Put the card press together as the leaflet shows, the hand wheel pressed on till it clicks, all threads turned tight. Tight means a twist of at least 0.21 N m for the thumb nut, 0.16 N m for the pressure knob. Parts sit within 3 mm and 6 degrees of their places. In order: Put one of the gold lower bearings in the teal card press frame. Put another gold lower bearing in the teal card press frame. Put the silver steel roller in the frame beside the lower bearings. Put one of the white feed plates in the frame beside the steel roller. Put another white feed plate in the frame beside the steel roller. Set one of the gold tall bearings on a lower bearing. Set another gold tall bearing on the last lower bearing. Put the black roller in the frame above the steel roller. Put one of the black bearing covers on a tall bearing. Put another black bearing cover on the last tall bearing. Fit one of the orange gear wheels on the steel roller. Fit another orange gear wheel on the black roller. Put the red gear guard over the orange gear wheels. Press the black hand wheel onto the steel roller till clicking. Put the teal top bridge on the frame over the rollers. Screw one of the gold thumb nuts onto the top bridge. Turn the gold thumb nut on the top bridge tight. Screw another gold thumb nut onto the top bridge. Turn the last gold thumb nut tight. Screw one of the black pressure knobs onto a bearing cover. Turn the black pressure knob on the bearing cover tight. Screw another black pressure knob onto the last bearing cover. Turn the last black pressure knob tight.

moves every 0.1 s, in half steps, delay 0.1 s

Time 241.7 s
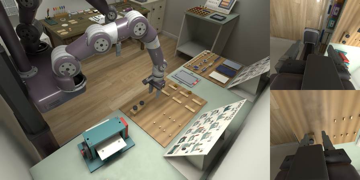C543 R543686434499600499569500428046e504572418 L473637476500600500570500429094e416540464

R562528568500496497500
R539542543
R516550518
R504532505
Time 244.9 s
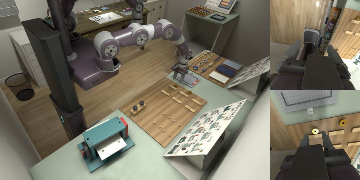C543 R588698480500600500570500429046e543592459 L509637512500600500570500429094e452540501

R494550495
R497536500
R497528500
R496520498
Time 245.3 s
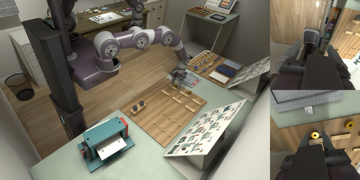C543 R588708480499600500570500429046e543600458 L509637512500600500570500429094e452540501

R496510498
hold
hold
hold
R497496500500502500460
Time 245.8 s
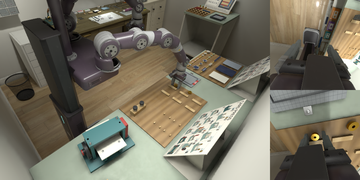C543 R588710480500600500570500429046e543602458 L509637512500600500570500429094e452540501

R497496500500502500460
R497498500500500497460
R497498500499498498490
R496498501500500500490
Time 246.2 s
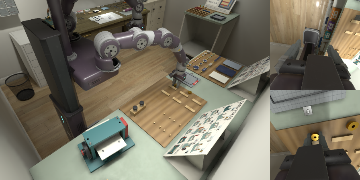C543 R588709479500600500570499429026e543602458 L509637512500600500570500429094e452540501

R498498501500500500490
R497498500500500500500
hold
hold
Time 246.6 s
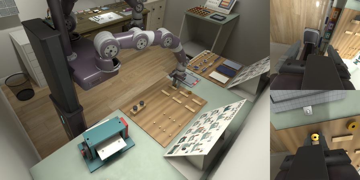C543 R588709480500600500570500429026e543602458 L509637512500600500570500429094e452540501

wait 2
R485464489500498500500
R470432472500496500500
R449438450500492500500
R429460433498488501500
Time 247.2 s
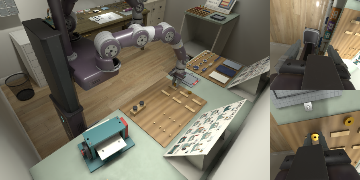C543 R582700474501600500573499431025e543585456 L509637512500600500570500429094e452540501

R422468426498488501500
R424470426500488503500
R424472426500488503500
R423472425498488501500
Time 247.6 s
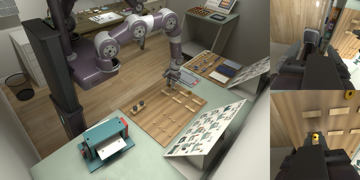C543 R566693457501600501579500438025e541570448 L509637512500600500570500429094e453540501

R422472423498486501500
R423472425498486501500
R422472426498488501500
R422472426498488501500
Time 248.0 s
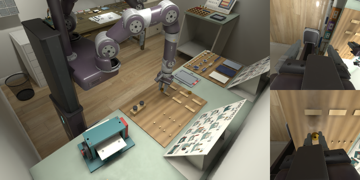C543 R549687441501600500585499447025e538560438 L509637512500600500570500429094e453540501

R424472426498488501500e492470441 Le500502500
R426472425498488501500
R423472425498488501500
R422472426500486500500
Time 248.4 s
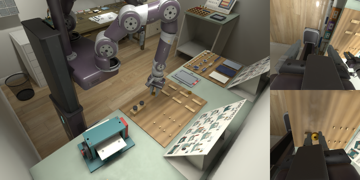C543 R533681424501600501589500455025e535554424 L509637512500600500570500429094e453540501

R422472426498486501500
R424474426498488501500e450478418 Le500498500
R423472425498488501500e426476415 Le502496499
R422472426498488501500e414472419 Le502496499
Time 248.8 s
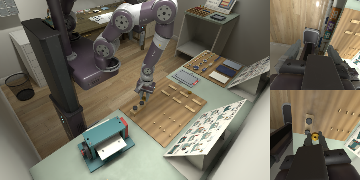C543 R518676410501600501593500463025e523548404 L509637512500600500570500429094e453540501

R423472427498488501500e407472426 Le503496500
R422472426497488502500e404472432
R423470427497488502500e402470443
R424470426498486501500e448482473 Le497506500
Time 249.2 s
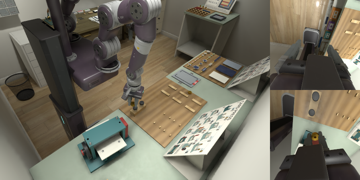C543 R501670393501600501596499472025e501542388 L509637512500600500570500429094e453539501

R427472427498488501500
R430478430500488500500
R450500455498492501500
R476518473497496502500
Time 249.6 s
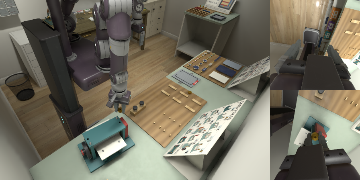C543 R486666378502600501598499481025e484539380 L509636512500600500570500429094e453540501

R493516487
R499504498
hold
hold
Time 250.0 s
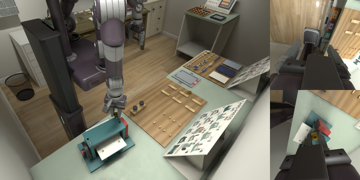C543 R485669376500600500598500482025e484541378 L509637512500600500570500429094e453540501

R497498500
R498498497
R501498494
R502500496
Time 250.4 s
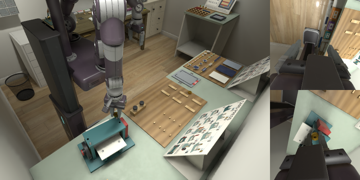C543 R484669376500600500598500482025e484541378 L509637512500600500570500429094e453540501

R499502498
R498504501
R498506501
R498506501
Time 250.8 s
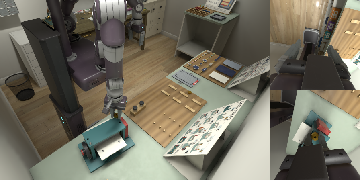C543 R485670375500600500598500482025e484542377 L509637512500600500570500429094e453540501

R498508501
R498498501
hold
hold
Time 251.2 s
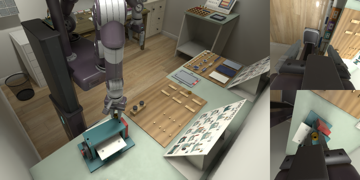C543 R485670375500600500598500482025e484543377 L509637512500600500570500429094e453540501

hold
hold
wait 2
R500498503
R501496504
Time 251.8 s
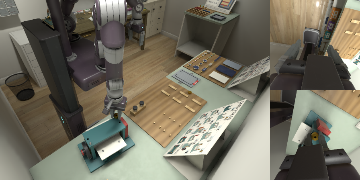C543 R485670375500600500598500482025e484543377 L509637512500600500570500429094e453540501

R501498504
R500502503
R498506501
R498506501
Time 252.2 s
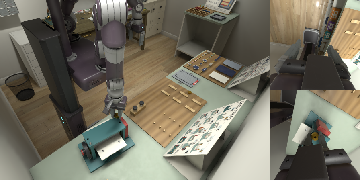C543 R485670376500600500598500482025e485543377 L509637512500600500570500429094e453540501

R498508501
R498506501
R500504503
R498498501
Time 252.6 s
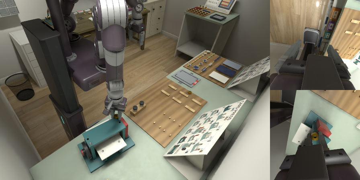C543 R485672376500600500598500481025e485544375 L509636512500600500570500429094e453540501

hold
hold
hold
hold
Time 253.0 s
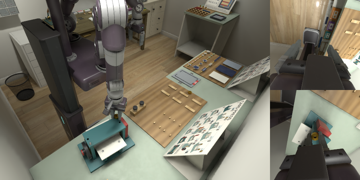C543 R485672376500600500598500482025e485544376 L509637512500600500570500429094e453540501

hold
R500498503500544500500
R500498503500588500500
R500498503502602499500
R500498503500604500500
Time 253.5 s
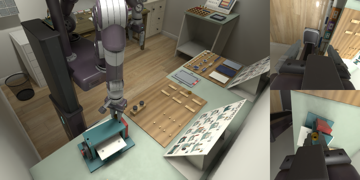C543 R485672376500600500582500442025e485544376 L509636512500600500570500429094e453540501

R500498503501604502500
R500498503501604502500
R501498502500602500500
R501498502500602500500
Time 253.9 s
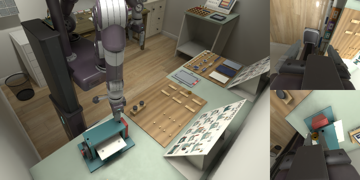C543 R485672376500600500515500401025e485544376 L509636512500600500570500429094e453540501

R500498500501602502500
R500498500500602500500e500500497
R500498500500602500500
R500498500500602500500
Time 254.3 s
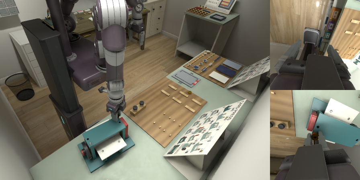C543 R485672376500600500440500420025e485545375 L509636512500600500570500429094e453540501

R500498500500602500500
R500498500500604500500
R500498500500604500500
R500498500500604500500
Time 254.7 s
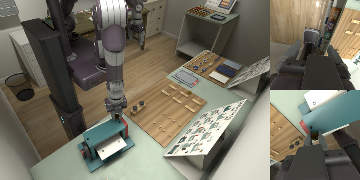C543 R485672376500600500401500486025e485545375 L509637512500600500570500429094e453540501

R500498500500604500500
R500498500500604500500
R498498501501604502500
R498498501501602502500
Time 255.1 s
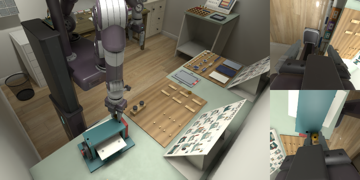C543 R485672376501600500421500561025e485545375 L509637512500600500570500429094e453540501

R498498501500604503500
R498498501500602503500
R498498501500604500500
R498498501500602500500
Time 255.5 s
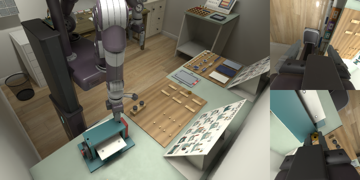C543 R485672376501600500499500600025e485545375 L509637512500600500570500429094e453540501

R498498501501602502500
R498498501501602502500
R498498501501604502500
R498500501501596502512
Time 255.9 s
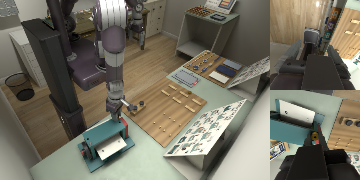C543 R485672376501600500563499577025e485545374 L509637512500600500570500429094e453540501

R500500503501558502500
R500498503500514500500
R500498503500460500500
R497498502500416500500
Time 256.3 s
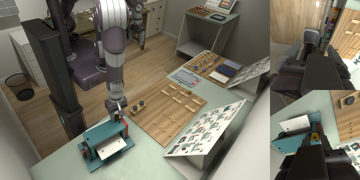C543 R485672376500600500583499555037e485545374 L509637512500600500570500429094e453540501

R498498501500400500500
R498498501500400500500
R498498501500398500500
R498498501499398498500
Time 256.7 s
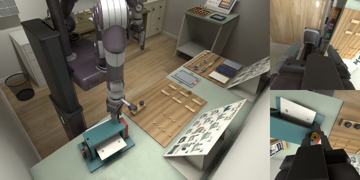C543 R485672376500600500513500599037e485545375 L509637512500600500570500429094e453540501

R498500501500400497500
R497500502502400499500
R498498501500400500500
R498498501500398500500
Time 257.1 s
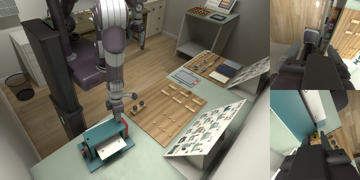C543 R485672376500600500439500580037e485545375 L509637512500600500570500429094e453540501

R500498503500398500500
R498498501500400500500
R498498501500398500500
R498498501500400500500
